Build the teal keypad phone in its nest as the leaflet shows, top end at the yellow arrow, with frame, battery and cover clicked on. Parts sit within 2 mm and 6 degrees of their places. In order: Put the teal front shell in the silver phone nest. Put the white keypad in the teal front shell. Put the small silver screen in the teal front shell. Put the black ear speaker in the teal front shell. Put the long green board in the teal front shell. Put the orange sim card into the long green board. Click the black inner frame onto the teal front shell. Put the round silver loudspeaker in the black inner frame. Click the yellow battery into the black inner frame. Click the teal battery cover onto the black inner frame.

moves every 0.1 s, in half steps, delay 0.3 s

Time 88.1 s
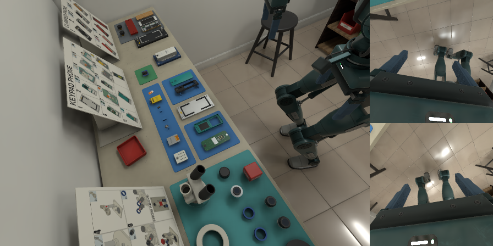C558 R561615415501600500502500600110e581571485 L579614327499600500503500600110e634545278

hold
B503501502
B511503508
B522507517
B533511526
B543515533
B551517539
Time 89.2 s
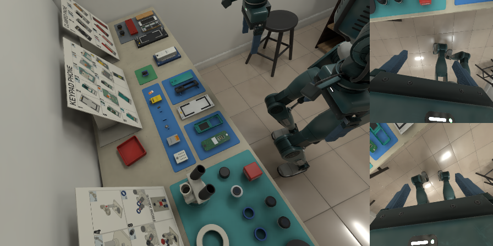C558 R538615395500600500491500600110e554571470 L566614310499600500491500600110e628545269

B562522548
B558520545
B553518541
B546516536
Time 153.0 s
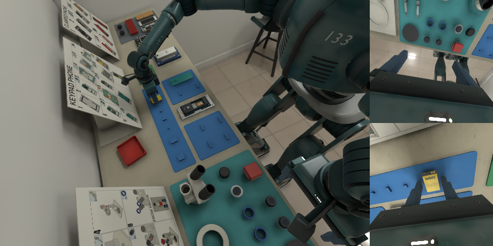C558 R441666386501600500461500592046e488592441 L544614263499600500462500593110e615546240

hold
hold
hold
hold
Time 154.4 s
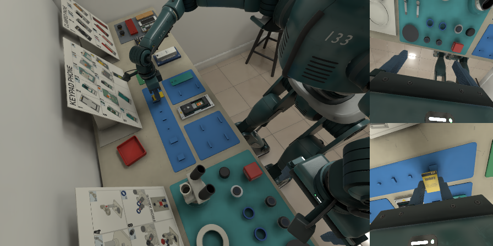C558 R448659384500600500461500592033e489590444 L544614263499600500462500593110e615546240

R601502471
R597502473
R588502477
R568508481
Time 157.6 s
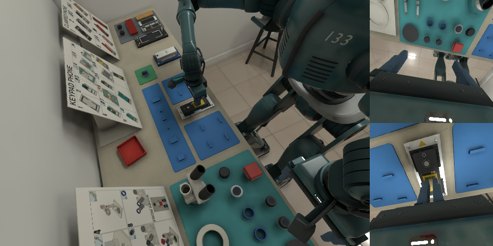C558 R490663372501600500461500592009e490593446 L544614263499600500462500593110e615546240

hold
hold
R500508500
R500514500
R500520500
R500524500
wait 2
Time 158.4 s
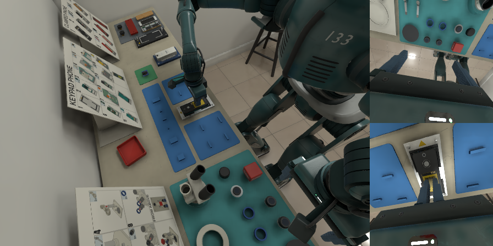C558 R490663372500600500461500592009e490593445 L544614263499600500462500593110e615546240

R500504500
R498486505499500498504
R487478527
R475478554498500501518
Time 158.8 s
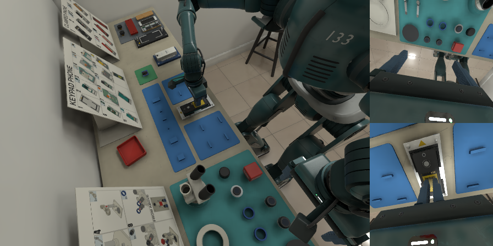C558 R490664372500600500461500592009e490593445 L544614263499600500462500593110e614546240

R464490580
R455498596500500500525e553484576
R452500604
R452498604501500502521
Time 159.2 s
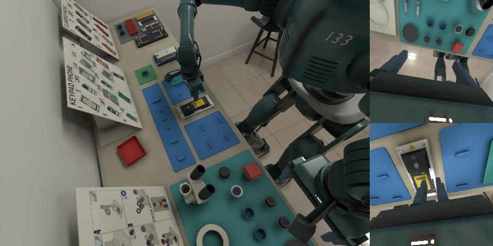C558 R486660380501600499461501592026e493591451 L544614263499600500462500593110e615546240

R455500601
R457504596502500499500
R469518571
R481528543
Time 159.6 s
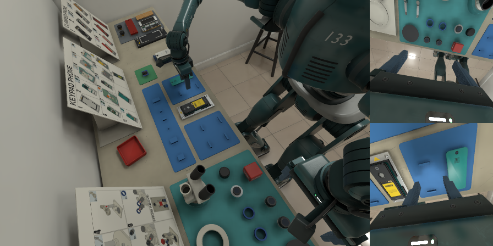C558 R476660402500600499461501592060e505589467 L544614263499600500462499593110e615546240

R491520519
hold
hold
hold
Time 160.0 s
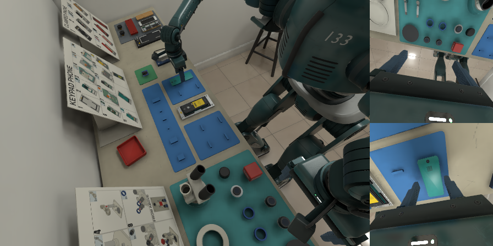C558 R470664415501600500461501592060e513589473 L544614263499600500462500593110e615546240

hold
R502510499
R504518498
R504520500
R500514500
R500508500
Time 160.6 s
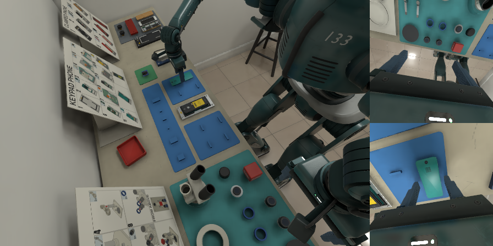C558 R470664415501600500461500592060e513589473 L544614263499600500462500593110e615546240

hold
hold
hold
R500500500500500500485
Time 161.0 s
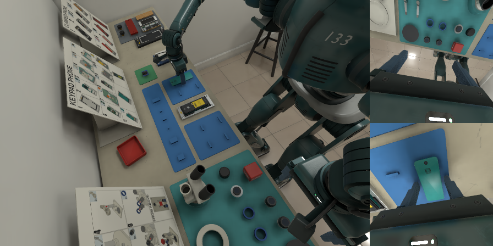C558 R471668415501600500461500592060e512590473 L544614263499600500462500593110e615546240

hold
hold
hold
hold
hold
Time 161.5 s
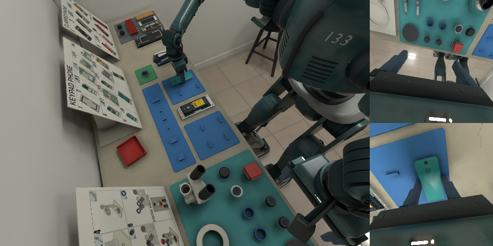C558 R471668415501600500461500592048e512590473 L544614263499600500462500593110e615546240

R500494500
R501486497
R504470490
R509458475
R517468447
R526486422e458496466
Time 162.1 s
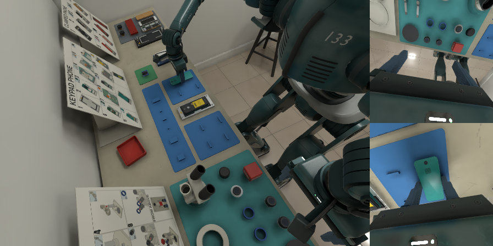C558 R471666415501600500461500592048e512590473 L544614263499600500462500593110e615546240

R533498408e449498454
R532498405e445500445
R534500404
R533502406
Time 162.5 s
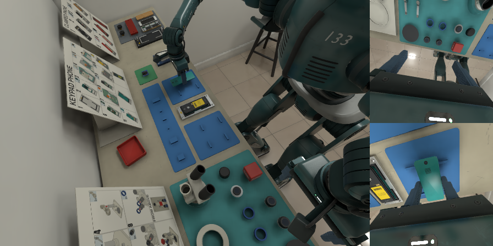C558 R475660405501600500461500592048e508589469 L544614263499600500462500593110e615546240

R531502413
R528502421
R521506441
R514512462
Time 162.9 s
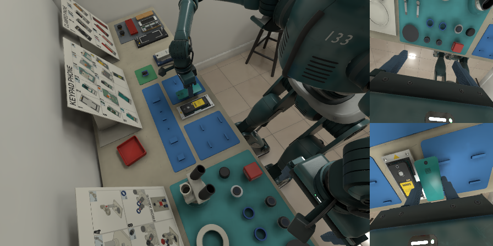C558 R482660385501600501461500592048e496590456 L544614263499600500462500593110e614546240

R508510482
hold
R498500501498500501500
R498500501
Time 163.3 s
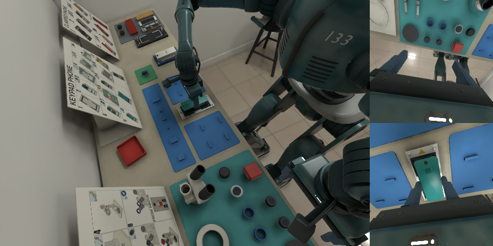C558 R486662372501600501461500592048e490592445 L544614263499600500462500593110e615546240

R500502500
R500506500
R498508501
R498508501
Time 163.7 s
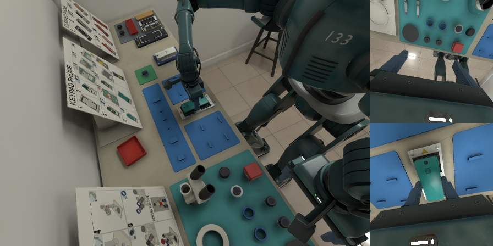C558 R487662371501600500461500592048e490592444 L544614263499600500462500593110e615546240

R500508500
hold
hold
hold
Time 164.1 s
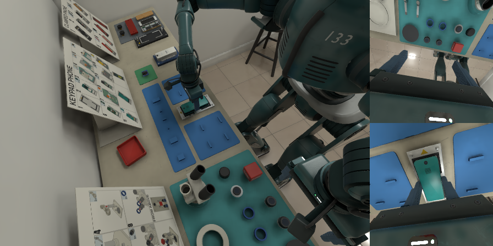C558 R486664371501600500461500592048e490593444 L544614263499600500462500593110e615546240

R500502500500500500490
hold
hold
hold
R500504500
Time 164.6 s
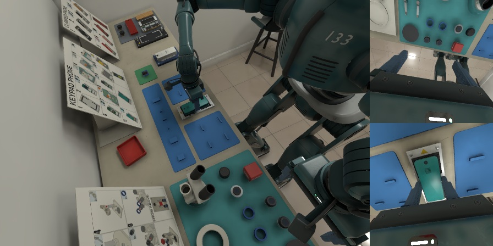C558 R487664371501600500461500592048e490593444 L544614263499600500462500593110e615546240

R500510500
R500516500
R500520500
R500522500
R500522500
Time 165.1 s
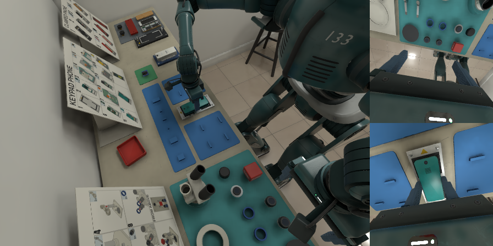C558 R487664371500600500461500592047e490593444 L544614263499600500462500593110e615546240

hold
hold
R500510500
R500502500e498494496
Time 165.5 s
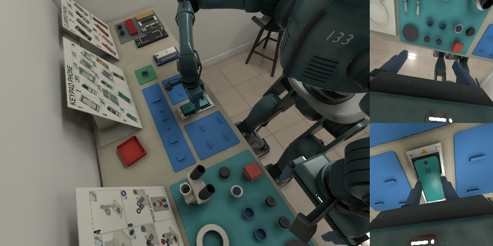C558 R487664371500600500461500592047e490593444 L544614263499600500462500593110e614546240

R500498500
R499496498
hold
hold
R498498501
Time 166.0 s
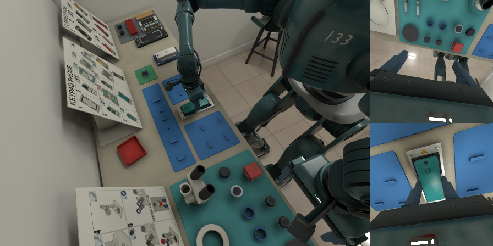C558 R487664371501600500461500592047e489593444 L544614263499600500462500593110e615546240

hold
hold
R499502498
R499504498500500500509
hold
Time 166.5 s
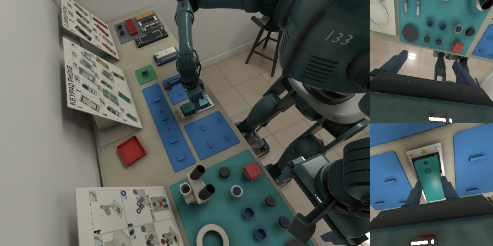C558 R487664371501600500461500592047e489592444 L544614263499600500462500593110e615546240

R498502501500500500510
R498502501499500503505
hold
R502500499500500500500
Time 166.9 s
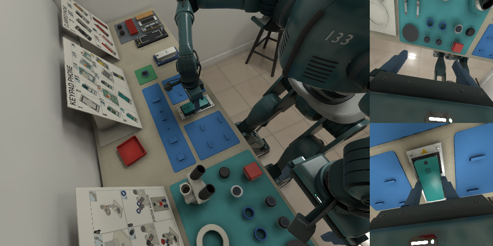C558 R486664371501600500461500592052e489593444 L544614263499600500462500593110e615546240

hold
R500500500
hold
hold
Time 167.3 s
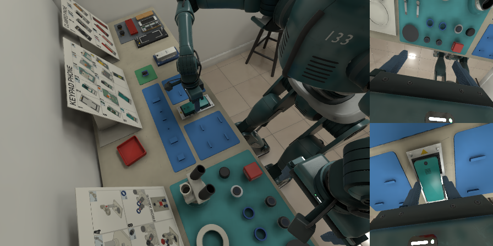C558 R486664371500600500461500592053e489593444 L544614263499600500462500593110e614546240

hold
R500476500500500500505
R500448500500500500514
R505422502
R510408504500500500508
R519404509
R528410510501500497505
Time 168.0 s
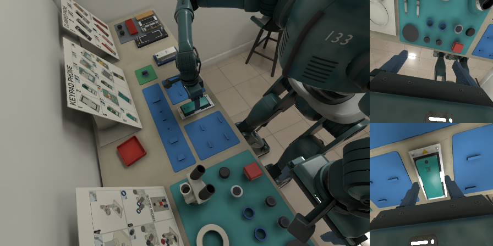C558 R486659371500600500461500592066e490590445 L544614263499600500462500593110e614546240

R529426512e508464514
R524442510
R513468505500500500500
hold
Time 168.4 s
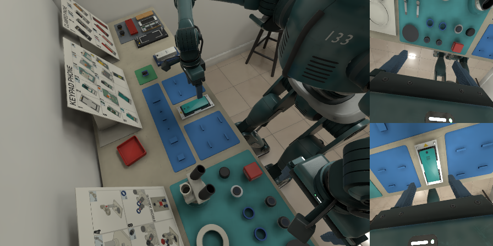C558 R490640373500600500461500592080e491583448 L544614263499600500462500593110e614546240

hold
hold
R500500500
hold
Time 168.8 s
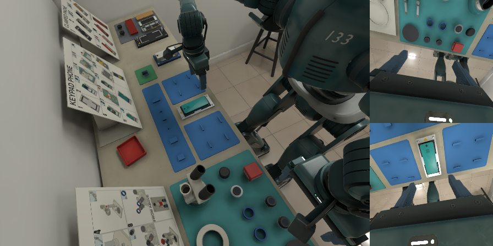C558 R493632374500600500461500592080e492579449 L544614263499600500462500593110e614546240

hold
hold
hold
hold
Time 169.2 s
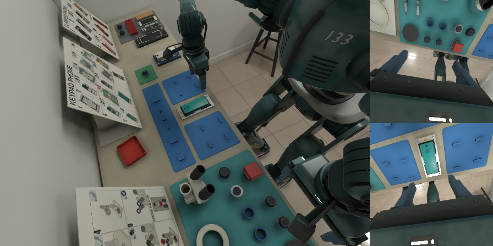C558 R493632374501600500461500592080e492579449 L544614263499600500462500593110e614546240

hold
hold
hold
hold
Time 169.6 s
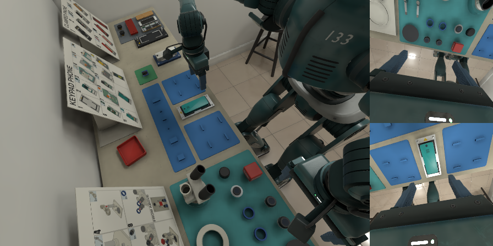C558 R493632374501600500461500592080e492579449 L544614263499600500462500593110e614546240

done
